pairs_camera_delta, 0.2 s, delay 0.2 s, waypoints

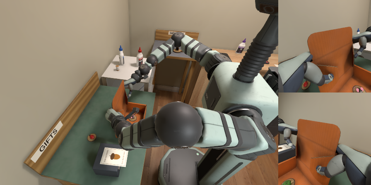R -83 25 802, -12 99 -2, -98 -12 -18, 23, tips 12 21 104, 18 63 105, 3 52 104, -10 55 102. L -110 105 708, 14 10 98, 88 44 -17, 24, tips 12 -19 104, 17 -60 104, 3 -51 105, -10 -53 102. Base. Camera 714, 1 -75 -67

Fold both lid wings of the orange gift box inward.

R: position x=-6 y=+3 z=+0 rotation rx=-1.1 ry=+3.2 rz=+3.3 grip=-16 thumb thumb_x=+1 thumb_y=+9 thumb_z=-2 index index_x=+0 index_y=-5 index_z=+0 middle middle_x=+0 middle_y=-6 middle_z=+0 ring ring_x=+0 ring_y=-3 ring_z=+0 | L: position x=-2 y=-1 z=+4 rotation rx=+1.1 ry=-3.4 rz=-3.2 grip=-20 thumb thumb_x=+1 thumb_y=-13 thumb_z=-2 index index_x=+0 index_y=+8 index_z=-1 middle middle_x=+1 middle_y=+9 middle_z=-1 ring ring_x=+0 ring_y=+6 ring_z=+0 | base forward=+0 left=+0 turn_left=+0.0
